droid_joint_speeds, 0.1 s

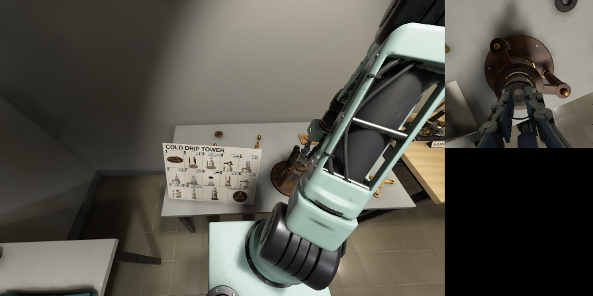R joints 30 31 -5 117 6 32 -29, 382 -244 955, 0 0 -100, -18 -98 0, 19. Torso joints 449. Base. Camera -8 132 1575, 58 -2 -82, -4 -100 0

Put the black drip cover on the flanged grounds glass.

[-0.01, -0.24, -0.03, 0.02, -0.04, 0.22, 0.01, 0.87, 0.001, 0.000, 0.000, 0.00]
